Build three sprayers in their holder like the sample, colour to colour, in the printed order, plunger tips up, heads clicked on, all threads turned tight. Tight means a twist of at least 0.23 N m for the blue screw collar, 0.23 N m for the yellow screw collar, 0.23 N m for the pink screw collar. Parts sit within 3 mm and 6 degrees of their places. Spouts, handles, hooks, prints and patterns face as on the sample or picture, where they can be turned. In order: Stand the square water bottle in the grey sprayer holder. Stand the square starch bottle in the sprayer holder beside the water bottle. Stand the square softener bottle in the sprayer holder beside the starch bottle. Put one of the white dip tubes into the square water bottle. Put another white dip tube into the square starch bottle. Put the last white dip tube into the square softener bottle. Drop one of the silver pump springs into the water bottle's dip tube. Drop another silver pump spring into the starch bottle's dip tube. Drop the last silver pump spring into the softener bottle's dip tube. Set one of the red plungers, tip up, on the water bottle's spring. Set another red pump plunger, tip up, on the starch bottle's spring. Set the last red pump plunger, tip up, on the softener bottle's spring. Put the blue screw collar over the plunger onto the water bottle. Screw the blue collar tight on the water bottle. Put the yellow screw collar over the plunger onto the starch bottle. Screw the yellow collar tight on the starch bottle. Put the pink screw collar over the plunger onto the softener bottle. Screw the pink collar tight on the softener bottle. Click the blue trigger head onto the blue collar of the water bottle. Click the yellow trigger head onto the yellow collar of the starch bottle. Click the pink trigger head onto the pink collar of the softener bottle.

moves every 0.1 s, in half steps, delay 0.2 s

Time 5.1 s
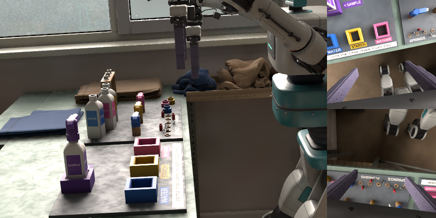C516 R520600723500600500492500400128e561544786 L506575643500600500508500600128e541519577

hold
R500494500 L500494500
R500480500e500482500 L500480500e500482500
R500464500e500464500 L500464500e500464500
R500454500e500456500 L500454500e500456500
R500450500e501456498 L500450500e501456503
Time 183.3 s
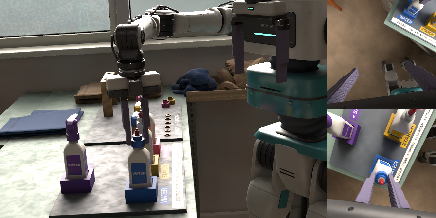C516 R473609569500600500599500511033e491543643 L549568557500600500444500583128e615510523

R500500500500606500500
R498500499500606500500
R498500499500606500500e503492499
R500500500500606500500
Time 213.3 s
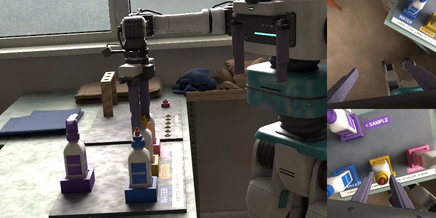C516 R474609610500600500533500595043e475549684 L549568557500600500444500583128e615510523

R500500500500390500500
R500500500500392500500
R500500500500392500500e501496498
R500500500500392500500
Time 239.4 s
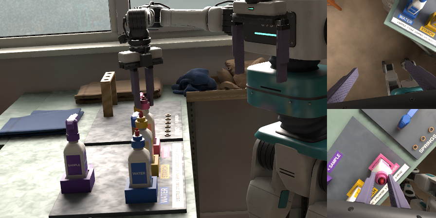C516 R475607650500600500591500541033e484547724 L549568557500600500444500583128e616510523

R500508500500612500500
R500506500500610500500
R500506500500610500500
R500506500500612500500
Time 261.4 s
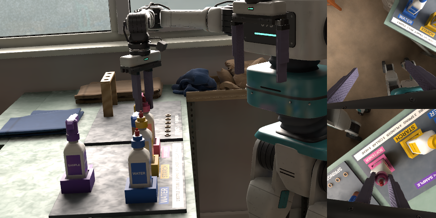C516 R475610650500600500429500430033e484548725 L549568557500600500444500583128e616510523

R500500500500524500500
R500500500500520500500
hold
hold
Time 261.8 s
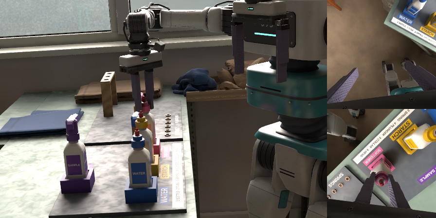C516 R475610650500600500420500440033e484548725 L549568557500600500444500583128e616510523

R500500500500506500515
hold
hold
hold
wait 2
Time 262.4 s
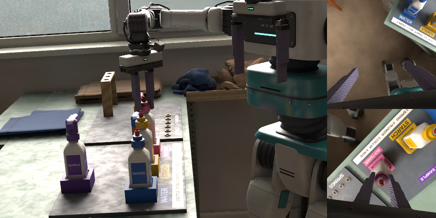C516 R475610650500600500419500441035e484548725 L549568557500600500444500583128e616510523

hold
hold
R500484500500492500500
R500464500500484500500
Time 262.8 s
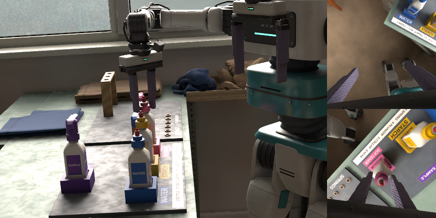C516 R475610650500600500418500443048e484548725 L549568557500600500444500583128e616510523

R500444500500474500500
R497436501500468500500
R488450504500464500500
R479470510500464500500
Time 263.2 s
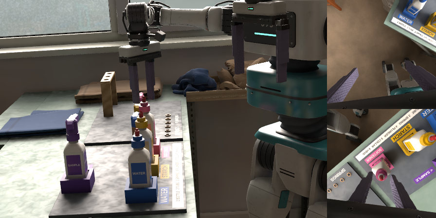C516 R475601650500600500427500431048e484546724 L549568557500600500444500583128e616510523

R476486514500464500500
R475496516500464500500e505494508
R476504519502464501500
R475506521502464501500
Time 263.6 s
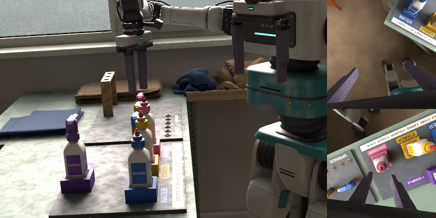C516 R471595653500600499449499414048e484544725 L549568557500600500444500583128e616510523

R479510522500464500500
R482510525500464500500
R486510527500464500500
R488512527500464500500
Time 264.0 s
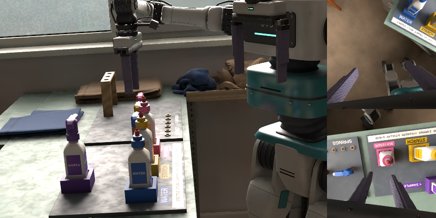C516 R466597657500600500475500403048e486544728 L549568557500600500444500583128e616510523

R490512528500464500500
R492512529500464500500
R495512530502464501500
R498512529502462501500
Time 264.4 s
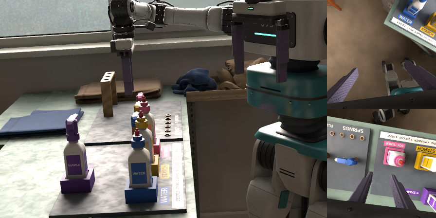C516 R463599663500600500502500400048e488546732 L549568557500600500444500583128e616510523

R498512529500464500500
R500514530500464500500
R502514530500464500500
R500512530500464500500
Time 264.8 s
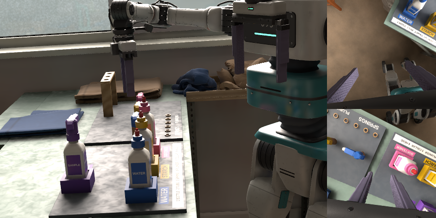C516 R463602670500600500530500405048e492547737 L549568557500600500444500583128e616510523

R500510530500464500500
R502512529500464500500
R504512529500464500500
R504512531500464500500
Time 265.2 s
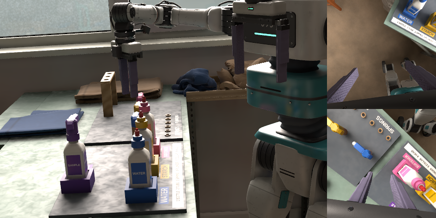C516 R463605677500600500555500417048e496548742 L549568557500600500444500583128e616510523

R504512529500464500500
R504514529500464500500
R504514529500464500500
R502516529500464500500
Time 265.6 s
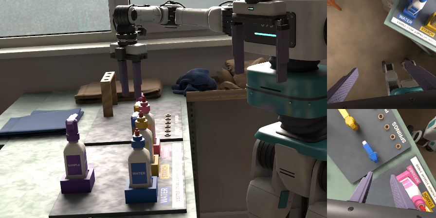C516 R464607682500600500574500432048e501549747 L549568557500600500444500583128e616510523

R502518529502464501500
R502518530502464501500
R500520528500464500500
R499524525500464500500
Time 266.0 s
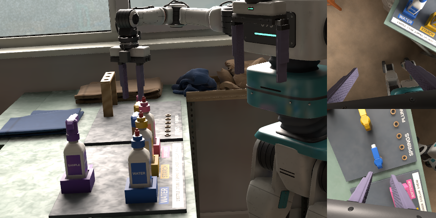C516 R465611690500600500591500458048e506549751 L549568557500600500444500583128e616510523

R499532525500464500500
R497538520500464500500
R497540514500472500500
R499536504500480500500
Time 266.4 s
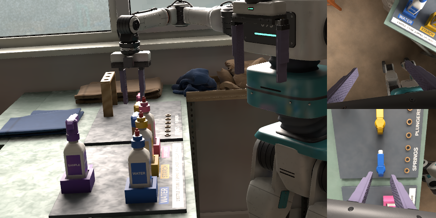C516 R465617695500600500599500485048e510549754 L549568557500600500444500583128e616510523

R500520500500488500500
R500506500
hold
hold
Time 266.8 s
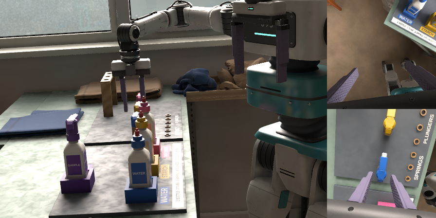C516 R464623696500600500600500499048e511549754 L549568557500600500444500583128e616510523

R500512500
R500526500
R500536500
R500540500
R500536500
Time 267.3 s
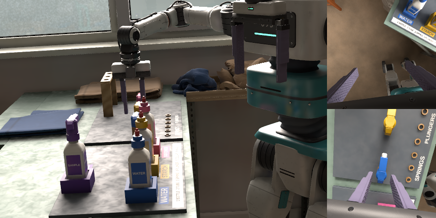C516 R464626697500600500600500498048e511549754 L549568557500600500444500583128e616510523

R500524500
R500512500
hold
hold
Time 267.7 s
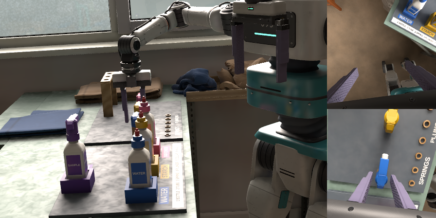C516 R464634696500600500600500498048e510550754 L549568557500600500444500583128e616510523

R500498500499500502472
hold
hold
R500500500
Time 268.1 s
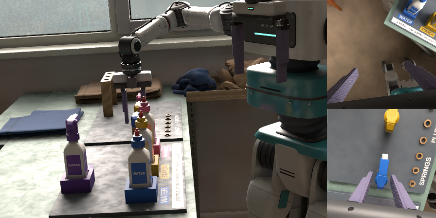C516 R464634696500600500600500498048e510550754 L549568557500600500444500583128e616510523

hold
hold
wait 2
R500486500
R500466500
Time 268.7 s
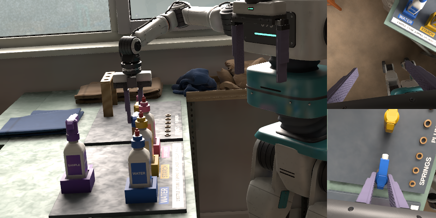C516 R464634696499600500600501498030e510549754 L549568557500600500444500583128e616510523

R500438494
R502416482
R506410460
R510414438
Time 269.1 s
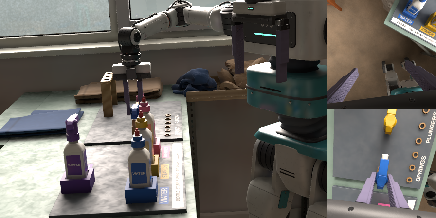C516 R464624695499600500600501498030e511549754 L549568557500600500444500583128e616510523

R510420425
R511424419501502498500e439490446 Le500500500
R511428417
R512428415
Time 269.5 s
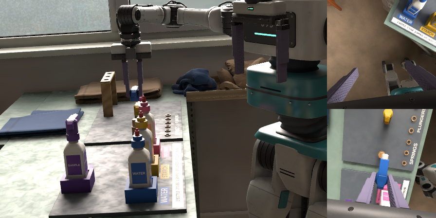C516 R466605682499600500600501498030e503549749 L549568557500600500444500583128e616510523

R513436411
R512440409
R513454400
R515470395
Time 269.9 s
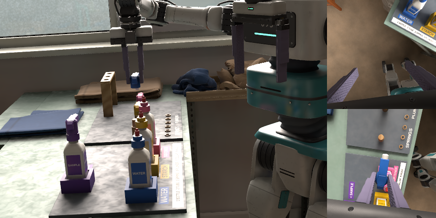C516 R469592665500600500600500497030e490545734 L549568557500600500444500583128e615510523

R516484391e465476404
R515492390e474476403
R515496390
R515496388
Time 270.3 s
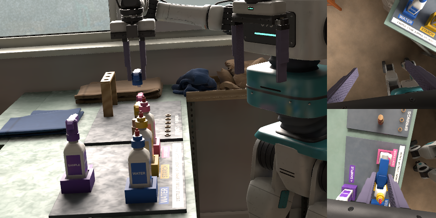C516 R472584639500600501600500497030e480539713 L549568557500600500444500583128e615510523

R517498389
R516500391
R515502390
R515504390497502501500e519486396
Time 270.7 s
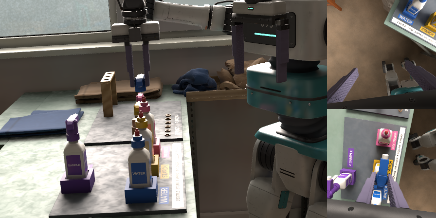C516 R475583615500600501600500497030e476536689 L549568557500600500444500583128e615510523

R515508390e526490399
R515512390e535494400
R513524394
R512530402
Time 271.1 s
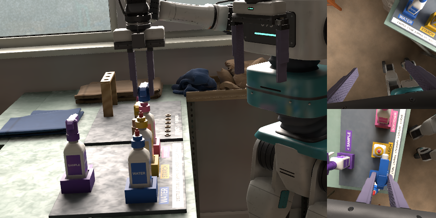C516 R479584590501600501600500496030e480534666 L549568557500600500444500583128e615510523

R510528427
R505520453
R499510478
R498504495
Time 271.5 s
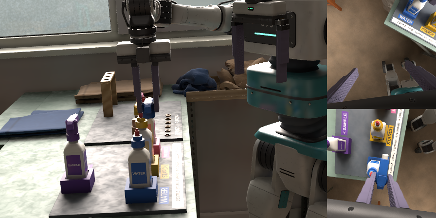C516 R482590572500600500600500496030e490535646 L549568557500600500444500583128e615510523

R498500499500500500500
hold
R500500500
R497500501
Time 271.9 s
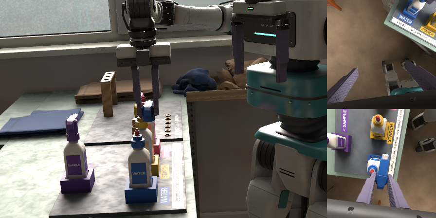C516 R481591570500600500600500496030e492536643 L549568557500600500444500583128e616510523

R480504501
R465510498
R463522497
R471532498
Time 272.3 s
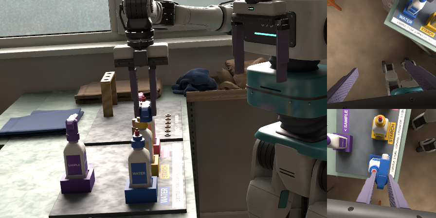C516 R479591570500600500600500496030e492536643 L549568557500600500444500583128e616510523

R484534498
R496528501
R500516500
R500506500
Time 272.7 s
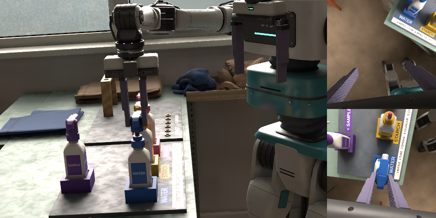C516 R473598570500600500600500496030e492540642 L549568557500600500444500583128e616510523

hold
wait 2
R500502500
R500510500
R500518500
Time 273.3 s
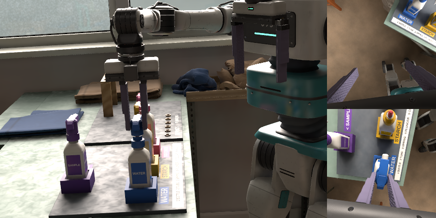C516 R473599570500600500600500496030e492541642 L549568557500600500444500583128e616510523

R500514500
hold
hold
hold
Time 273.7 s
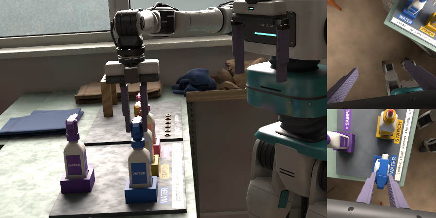C516 R473601570500600500600500496030e491542642 L549568557500600500444500583128e616510523

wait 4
R500514500
R500520500
R500526500
R500534500
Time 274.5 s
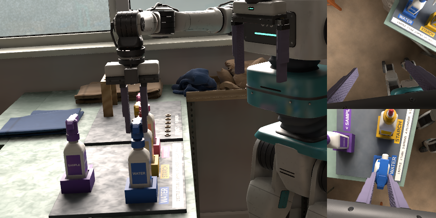C516 R473601570500600500600500496030e491542642 L549568557500600500444500583128e616510523

R500540500
R500544500
hold
R500542500
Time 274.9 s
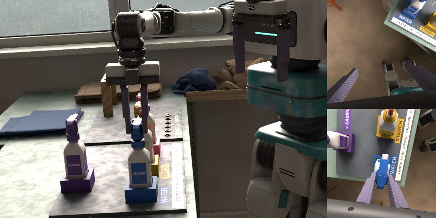C516 R473602570499600499600501496030e491543642 L549568557500600500444500583128e616510523

hold
hold
R500528500
R500520500
R500512500e500496500
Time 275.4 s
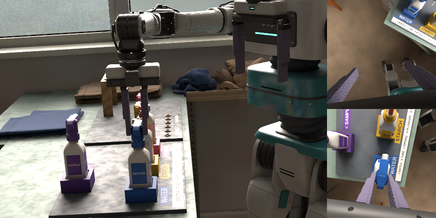C516 R473603570499600499600501496030e491543642 L549568557500600500444500583128e616510523

R500504500501500498517
R500502500
hold
hold
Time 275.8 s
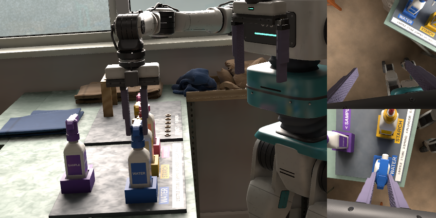C516 R473603569499600500600501497030e491542642 L549568557500600500444500583128e616510523

hold
hold
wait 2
R500484500
R499464502
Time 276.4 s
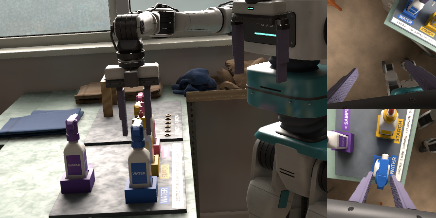C516 R473603569500600500600500497047e491542642 L549568557500600500444500583128e616510523

R501448509
R500442523500500500503
R497454554
R494472585
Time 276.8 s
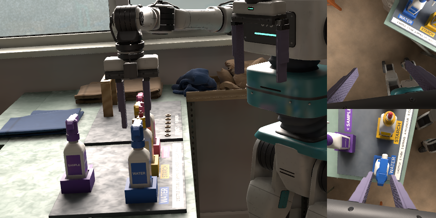C516 R473596570500600500600500497047e491539643 L549568557500600500444500583128e616510523

R492488604e446496606
R492498610e455500611
R496504611e465506608
R496504611e475510610
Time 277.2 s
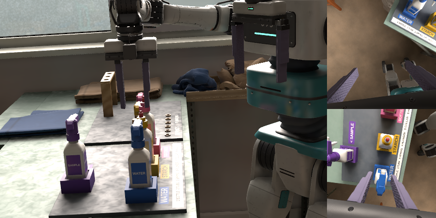C516 R472589587499600499600501496050e482536660 L549568557500600500444500583128e616510523

R494504611e484510607
R494504611e493508606
R494504611
R493504612
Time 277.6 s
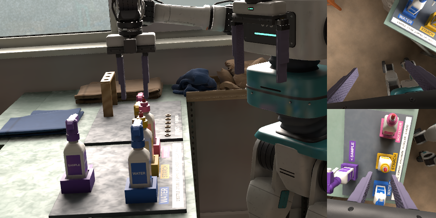C516 R471589611499600499600501496050e476538685 L549568557500600500444500583128e616510523

R493506612503498499500
R494506611
R494508609
R494510609
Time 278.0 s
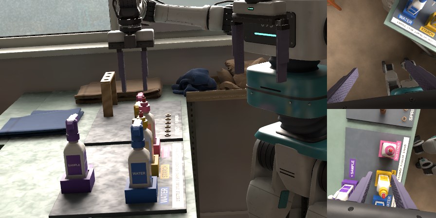C516 R470590635499600499600501497050e478540708 L549568557500600500444500583128e616510523

R494514609
R492516608
R492520608
R495524607
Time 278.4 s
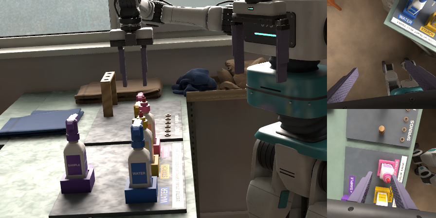C516 R469592659500600500600500497050e487544730 L549568557500600500444500583128e616510523

R493526606
R493528606
R494530604
R494532604
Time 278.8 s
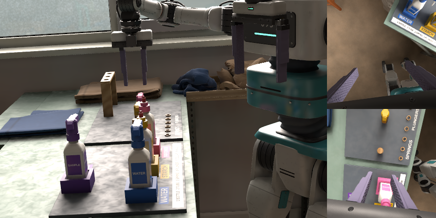C516 R468597680500600500600500497050e502548748 L549568557500600500444500583128e616510523

R494534604e570512541 Le500500500
R494534604
R493536602
R494540598
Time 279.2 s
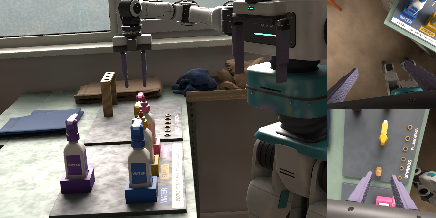C516 R466605706500600500600500497050e519550759 L549568557500600500444500583128e616510523

R495552583
R496560564e531506509 Le498500499
R497554537
R498540512
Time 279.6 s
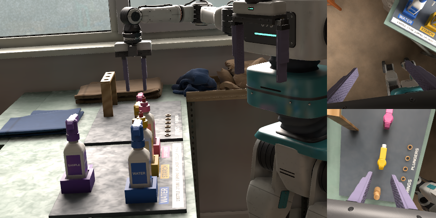C516 R465612725500600500600500497050e531550764 L549568557500600500444500583128e616510523

R500522500
hold
hold
R500500500
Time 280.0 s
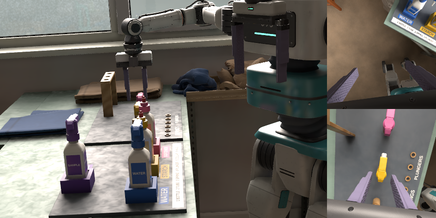C516 R465623732500600500600500497050e533551764 L549568557500600500444500583128e615510523

R500502500
R500514500
R500526500500498500500
R500536500
R500540500
